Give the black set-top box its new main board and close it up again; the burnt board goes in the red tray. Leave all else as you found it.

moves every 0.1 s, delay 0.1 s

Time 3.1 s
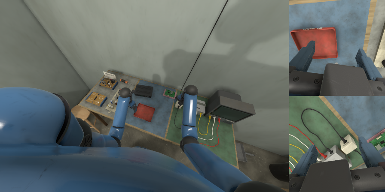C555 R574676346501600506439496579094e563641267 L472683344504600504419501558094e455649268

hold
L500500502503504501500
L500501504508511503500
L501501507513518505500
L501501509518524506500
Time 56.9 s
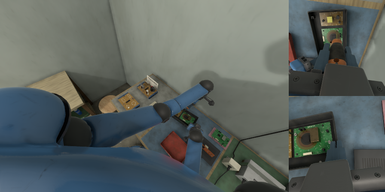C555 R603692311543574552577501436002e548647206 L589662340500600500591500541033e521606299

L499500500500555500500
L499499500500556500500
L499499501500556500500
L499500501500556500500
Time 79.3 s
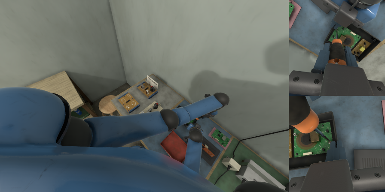C555 R603692311543574552577501436002e548647207 L602664319500600500403500525033e528603289

L498504500500444500500
L498504500501443499500
L499504500501443500500
L499504500500444500500
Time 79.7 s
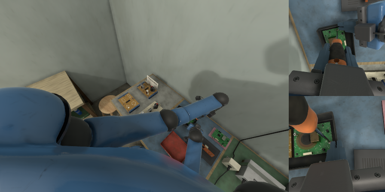C555 R603692311543574552577501436002e548647206 L601664318500600500417500445033e527604289

L499503500500444500500
L499503499501444500500
L500503499501444500500
L500503499501444500500
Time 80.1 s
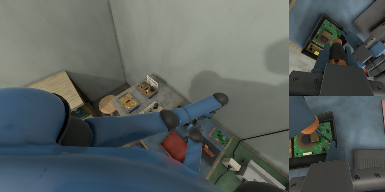C555 R603692311543574552577501436002e548647206 L601664318500600500497500400033e527604289

L500503500501444500500
L500503500501443500500
L500503500501443500500
L500503500501444500500
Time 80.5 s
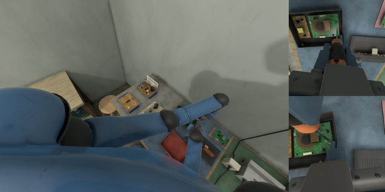C555 R603692311543574552577501436002e548647207 L601664318500600500566500425033e527604288

L500503500501444500500
L500503501501444500500
L500503501501444500500
L500503501500444500500
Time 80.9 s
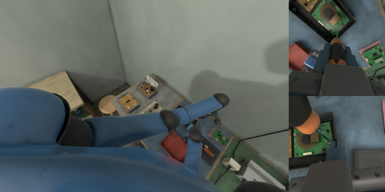C555 R603692311543574552577501436002e548647206 L602664317500600500599500512033e527603288

L500503501500444500500
L500503501501443500500
L500502501501448501500
L500499501500468500500
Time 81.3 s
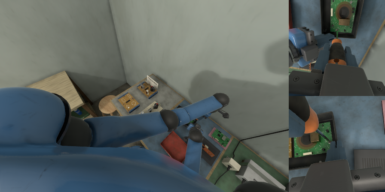C555 R603692311543574552577501436002e548647206 L602664318500600500557500582033e528603289

L499495500500492500500
L499494499501521500500
L499497499501545500500
L499499499500554501500
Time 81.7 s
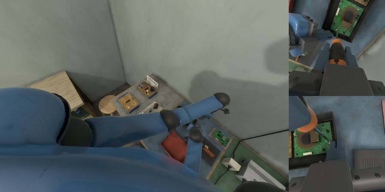C555 R603692311543574552577501436002e548647206 L602662318500600500554500584033e527604288

L499499499500555501500
L499499500500555500500
L499500500500556500500
L498500500500556500500
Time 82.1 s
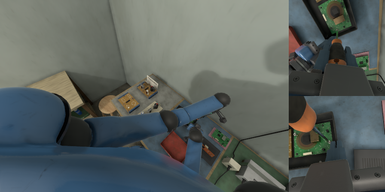C555 R603692311543574552577501436002e548647206 L601662318500600500600500505033e527604288

L498500500500555500500
L499499500500555500500
L500499501500556500500
L500500501500556501500
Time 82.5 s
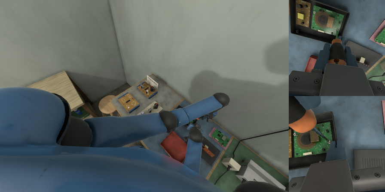C555 R603692311543574552577501436002e548647206 L601662318500600500569500428033e527605288

L499499501500555501500
L499499501500555500500
L500500501500556500500
L500500501500556500500
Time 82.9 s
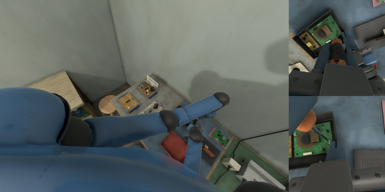C555 R603692311543574552577501436002e548647206 L601662318500600500502500400033e527604288

L500499500500556500500
L500499500500556500500
L501499500500555500500
L501500501500555500500
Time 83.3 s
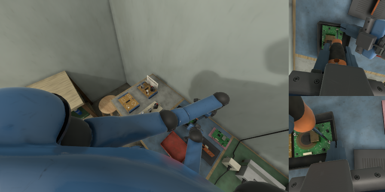C555 R603692311543574552577501436002e548647206 L601662318500600500425500433033e527604288

L501500501500556500500
L501499500500556500500
L501499499500552500500
L500503499500531500500
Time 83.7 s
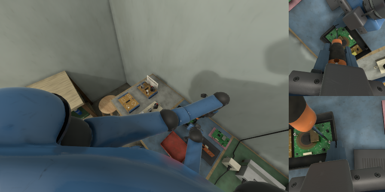C555 R603692311543574552577501436002e548647206 L602662319500600500401500513033e527603289

L500507500500507499500
L500506500500478499500
L499503501500455500500
L499503500500446500500
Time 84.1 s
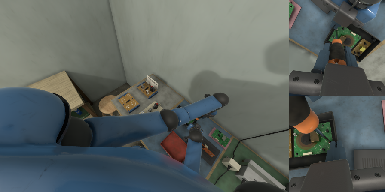C555 R603692311543574552577500436002e548647207 L602664319500600500401500516033e528603289

L499503500500444500500
L499503500500443500500
L499503500500443500500
L499503500501443500500
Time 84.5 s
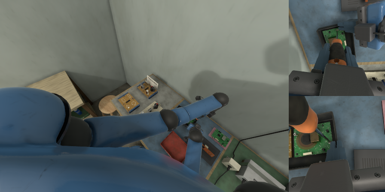C555 R603692311543574552577501436002e548647206 L601664318500600500416500445033e527603289

L499503499501443500500
L499503499501443500500
L499503500501443500500
L499503500500443500500
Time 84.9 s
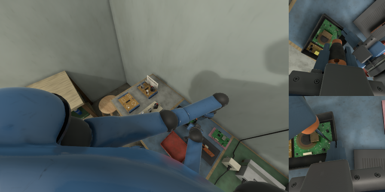C555 R603692311543574552577501436002e548647206 L601664318500600500487500401033e527604289

L499503500500443500500
L500503500501443500500
L500503499501443500500
L500503500501444500500
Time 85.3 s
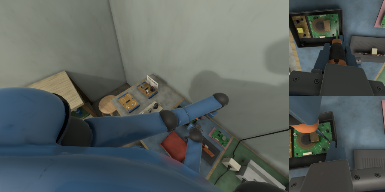C555 R603692311543574552577501436002e548647206 L601664318500600499566500425033e527604289

L500503500501443500500
L500503501500443500500
L500503501500444500500
L500503501501443500500
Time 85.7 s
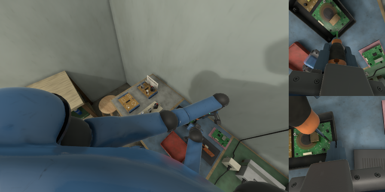C555 R603692311543574552577501436002e548647206 L602664318500600499599500511033e527604289

L500503500501443501500
L500503501500443501500
L500503501500447500500
L499503501501467500500
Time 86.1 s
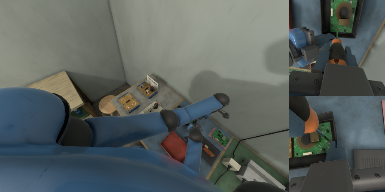C555 R603692311543574552577501436002e548647206 L602664318500600500557500582033e528603289

L499503500501488500500
hold
hold
L500499500
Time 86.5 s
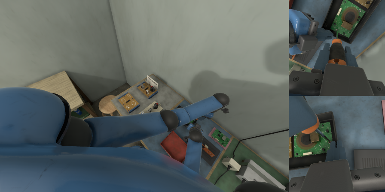C555 R603692311543574552577501436002e548647206 L602664318501600500540500592033e528603288

L499495500500504501500
L499494500500524501500
L499497499500544500500
L499499499500553500500
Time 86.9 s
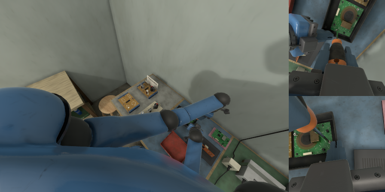C555 R603692311543574552577501436002e548647206 L602662318500600500554500584033e527603288

L499499499500555500500
L499499499500556500500
L499500500500556500500
L499500500500556500500
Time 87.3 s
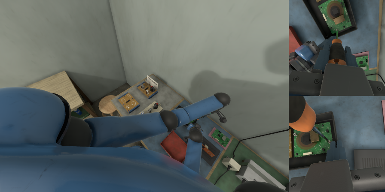C555 R603692311543574552577501436002e548647206 L602662317500600500599500516033e527604288

L499500500500555500500
L499500501500555500500
L499499501500556500500
L499499501500556500500
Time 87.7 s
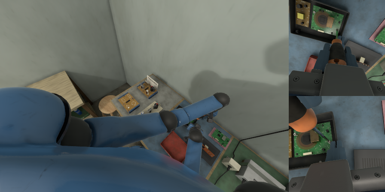C555 R603692311543574552577501436002e548647206 L601662318500600500569500428033e527605288

L499499501500555500500
L499499501500555500500
L500499501501556500500
L500500501501556500500
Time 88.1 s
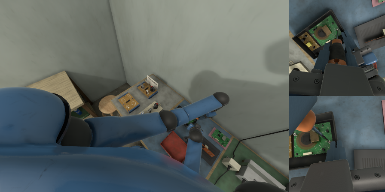C555 R603692311543574552577501436002e548647206 L601662318500600500502500400033e526605288

L501500500500556500500
L501499500500555500500
L501499501500555500500
L500500500500556500500
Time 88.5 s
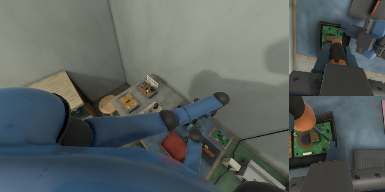C555 R603692311543574552577501436002e548647206 L601662318500600500419500441033e527604289

L500499500500556500500
L501499500500555500500
L501500500500552500500
L501504500500532500500
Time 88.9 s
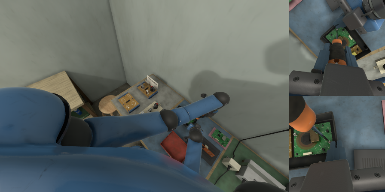C555 R603692311543574552577501436002e548647206 L602662319500600500402500522033e528603289

L500507500500507500500
L499505500501478499500
L499503500501455500500
L499503500500446500500
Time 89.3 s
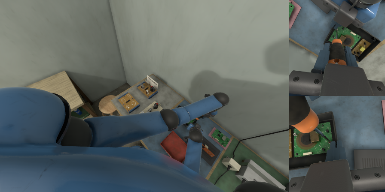C555 R603692311543574552577501436002e548647206 L602664319500600500403500525033e527603289

L499503500500443500500
L499503500500443500500
L499503500500444500500
L499503500501443499500
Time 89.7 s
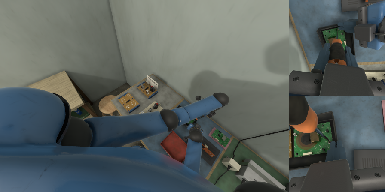C555 R603692311543574552577501436002e548647206 L601664318500600500423499437033e528603289

L499503499501443500500
L499503500501443500500
L499503500500443500500
L499503500501443500500
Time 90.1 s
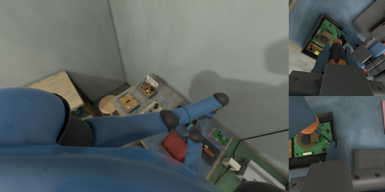C555 R603692311543574552577501436002e548647207 L601664318500600500497500400033e527604289

L500503499501443500500
L500503500501444500500
L500503500501444500500
L500503500501443500500
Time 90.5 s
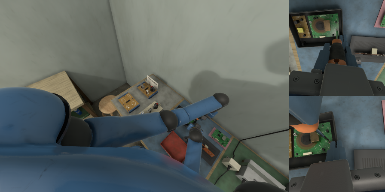C555 R603692311543574552577501436002e548647206 L601664318500600500566500425033e527604288

L500503500501443500500
L500503501500443500500
L500503501500443500500
L500503500501443500500
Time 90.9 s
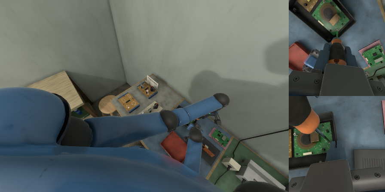C555 R603692311543574552577501436002e548647206 L602664317500600500600500501033e527604288

L500503500501443500500
L500503501500444500500
L500502501500448500500
L500499501500467500500
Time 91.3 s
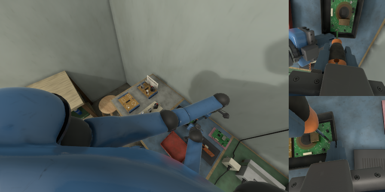C555 R603692311543574552577501436002e548647206 L602664318500600500565500576033e528603289

L499495500500492500500
L499494500500521500500
L499497499501544501500
L499499499501553501500
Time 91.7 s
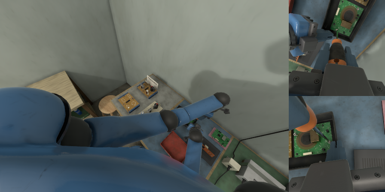C555 R603692311543574552577501436002e548647206 L602662318500600500562500579033e527603288

L499499499500555500500
L499499499499556500500
L499500500500556500500
L499500500500555500500
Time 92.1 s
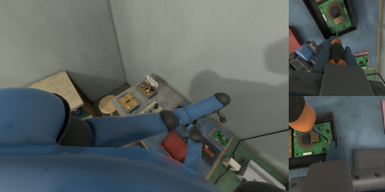C555 R603692311543574552577501436002e548647206 L602662317500600500600500505033e527604288

L498500500500555500500
L499499501500556500500
L499500501500556501500
L499499501500556500500
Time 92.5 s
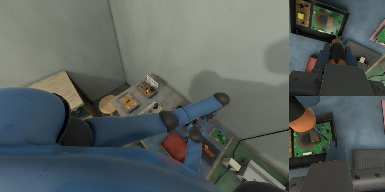C555 R603692311543574552577501436002e548647206 L601662318500600500569500428033e527604288

L499499500500555500500
L500500501500555500500
L500499501500556500500
L500499501500556500500
